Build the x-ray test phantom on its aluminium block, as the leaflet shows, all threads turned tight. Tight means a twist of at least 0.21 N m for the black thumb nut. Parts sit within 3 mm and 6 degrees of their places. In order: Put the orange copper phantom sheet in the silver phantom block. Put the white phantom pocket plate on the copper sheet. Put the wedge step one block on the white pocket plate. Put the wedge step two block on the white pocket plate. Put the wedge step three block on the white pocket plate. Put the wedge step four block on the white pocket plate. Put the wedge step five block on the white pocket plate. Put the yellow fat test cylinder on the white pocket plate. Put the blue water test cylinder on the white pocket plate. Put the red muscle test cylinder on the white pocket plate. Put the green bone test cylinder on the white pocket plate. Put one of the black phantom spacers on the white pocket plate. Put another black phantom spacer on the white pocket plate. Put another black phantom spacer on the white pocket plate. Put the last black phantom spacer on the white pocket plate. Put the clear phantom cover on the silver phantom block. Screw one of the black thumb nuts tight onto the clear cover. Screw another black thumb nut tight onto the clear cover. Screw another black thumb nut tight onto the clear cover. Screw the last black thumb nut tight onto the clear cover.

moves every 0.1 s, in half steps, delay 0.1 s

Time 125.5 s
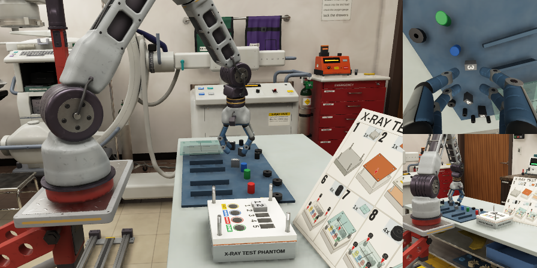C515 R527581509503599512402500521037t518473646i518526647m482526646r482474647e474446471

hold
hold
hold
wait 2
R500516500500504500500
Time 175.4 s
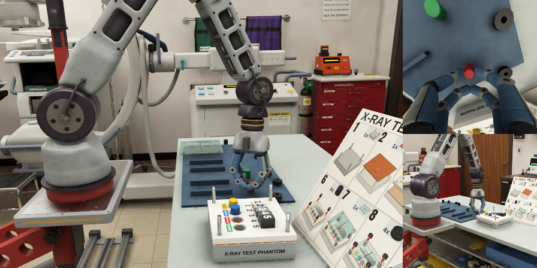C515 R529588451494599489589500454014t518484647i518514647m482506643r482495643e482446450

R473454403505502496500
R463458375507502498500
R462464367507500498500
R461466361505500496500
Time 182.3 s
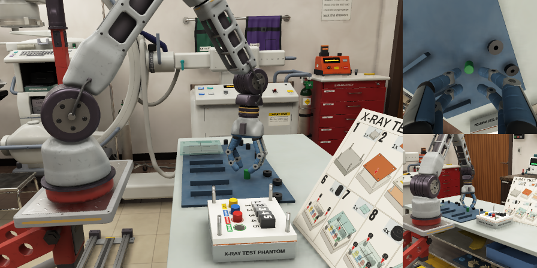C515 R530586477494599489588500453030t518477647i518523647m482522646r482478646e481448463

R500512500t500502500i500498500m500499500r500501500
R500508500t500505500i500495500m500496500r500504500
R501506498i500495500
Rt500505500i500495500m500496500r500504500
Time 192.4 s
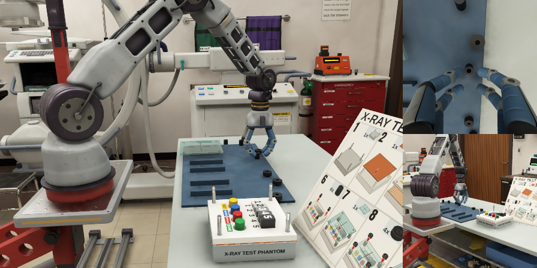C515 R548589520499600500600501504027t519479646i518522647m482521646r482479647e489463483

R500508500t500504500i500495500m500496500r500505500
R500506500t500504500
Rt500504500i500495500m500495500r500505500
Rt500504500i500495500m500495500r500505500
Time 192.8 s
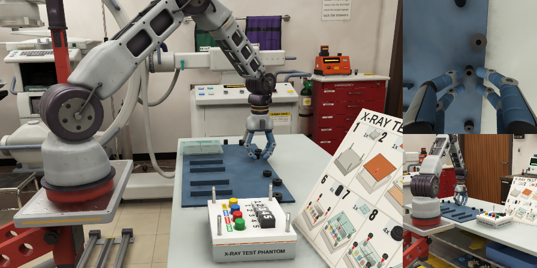C515 R548592520499600500600501504020t519482646i518518647m482518646r482483647e490464483

Rt500504500i500495500m500495500r500505500
Rt500502500i500498500m500495500r500505500
Rt500501500i500498499m500499500r500501500
Rt500505498i500492497m500495498r500506497
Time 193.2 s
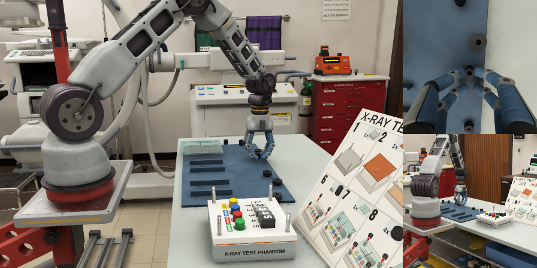C515 R548592520499600500600501504014t519485647i518515647m482512646r482488647e490464483

Rt500509496i500486494m500489495r500511494
Rt500512495i500482492m500486493r500514493
Ri500483493
R498498499
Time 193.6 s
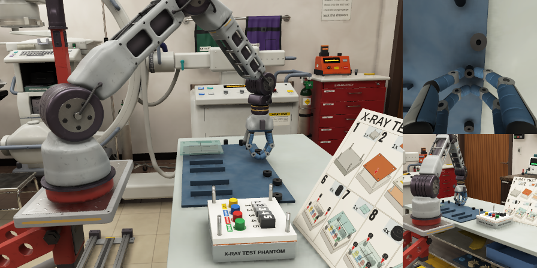C515 R548592520499600500600501504012t519486646i518513646m482507644r482495643e490464483

R495480486t500512495m500491496
R491462468
R480454433
R469462400
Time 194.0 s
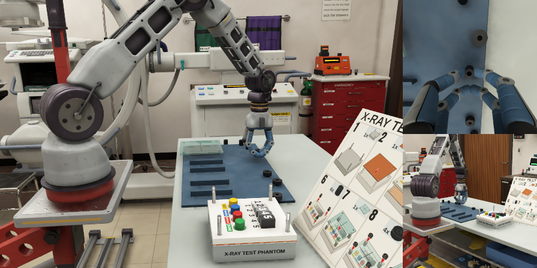C515 R547588517499600500600501504011t519486646i518513646m482506644r482495643e488461481

R462470377
R459478370
R459480367
R459480370
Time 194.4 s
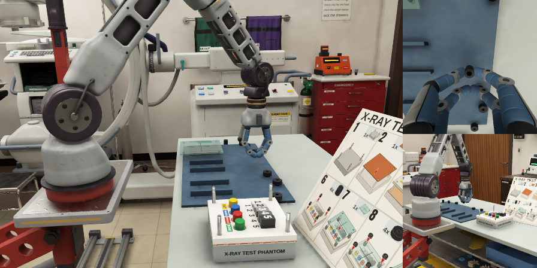C515 R540581494500600500600500504011t519486646i518513646m482506644r482495643e481449467

R459482370498502499500
R459482370
R460480369
R462480370
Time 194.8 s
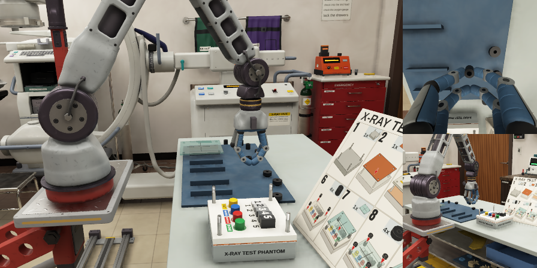C515 R531577467500600501600500503011t519486646i518513646m482506644r482495643e473441453

R459480370
R459482370
R460480369
R462480370
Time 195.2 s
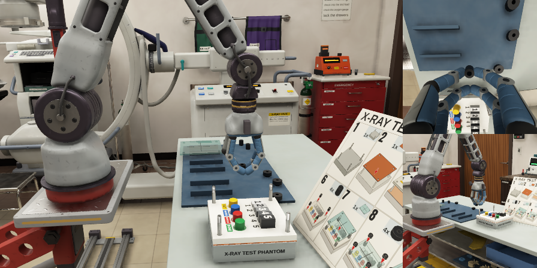C515 R523573441500600501600500503011t519486646i518513646m482506644r482495643e465435440

R460480369
R460482369
R460482369
R461482371
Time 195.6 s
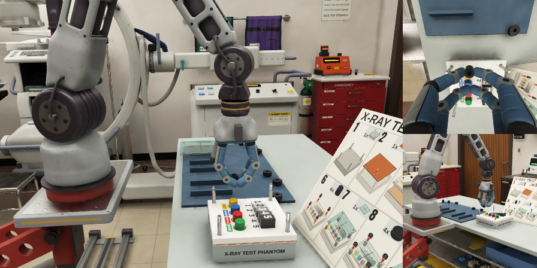C515 R514569414500600501600500503011t519486646i518513646m482506644r482495643e457433429

R463484378497502500500
R467490391
R477500416
R486510442
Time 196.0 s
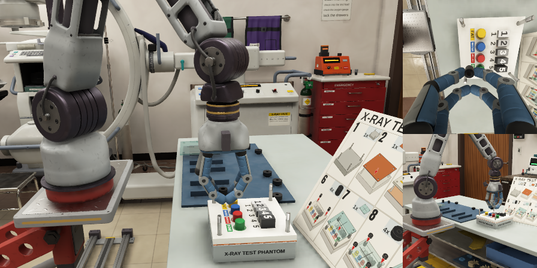C515 R506566390501600501600499502011t519486646i518513646m482506644r482495643e452432421

R493512470
hold
R501502498
hold
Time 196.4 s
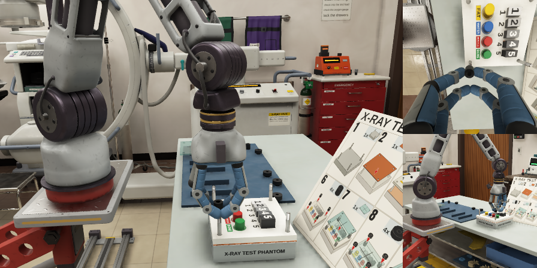C515 R504568382500600500600500503011t519486646i518513646m482506644r482495643e453433417

hold
hold
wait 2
R503504502500500503500
R503508502
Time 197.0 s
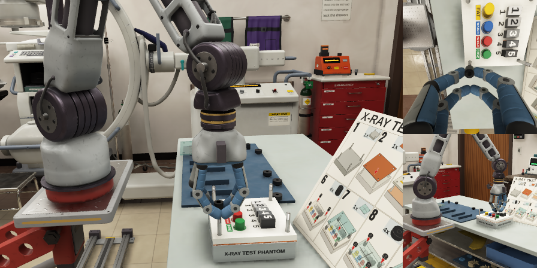C515 R504568382500600500600500502011t519486646i518513646m482506644r482495643e453433417

R503512502
R499512502
R500512500
R500510500
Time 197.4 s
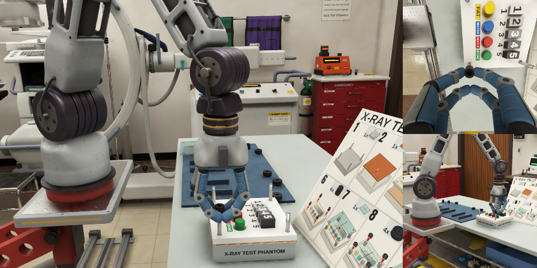C515 R504570382499600500600501502011t519486646i518513646m482506644r482495643e455434416

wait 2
R500500500
hold
R500504500
R500516500
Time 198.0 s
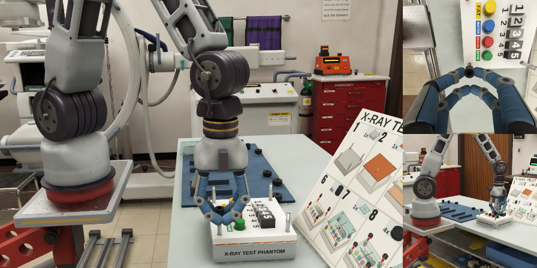C515 R504572382499600500600501502011t519486646i518513646m482506644r482495643e456435416

R500530500
R500534500
R500530500
R500522500
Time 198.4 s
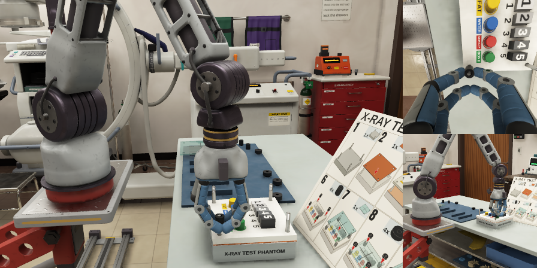C515 R504576382499600500600501503011t519486646i518513646m482506644r482495643e459437413

R500518500t500509496i500488495m500493497r500507497
R500510500t500503499i500496499m500498499r500502499
R500506500t500499500i500501500m500501500r500499500
hold
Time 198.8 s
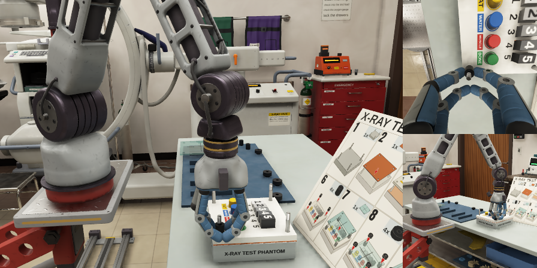C515 R504580382499600500600501503012t519485646i518514646m482507644r482495643e462438412

Rt500499500r500499500
Ri500501500m500501500r500499500
Rt500497500i500503500m500503500r500497500
Rt500494500i500506500m500509501r500491501
Rm500510502r500489502
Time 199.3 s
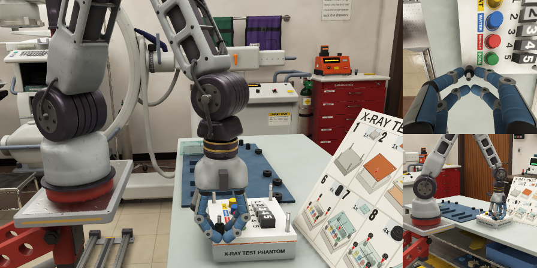C515 R504580382499600500600501502017t519483646i518516647m482509644r482492644e462438412

Rt500498500m500508502r500490502
R500490500m500505501
R500462500m500503501
R503440510r500498501
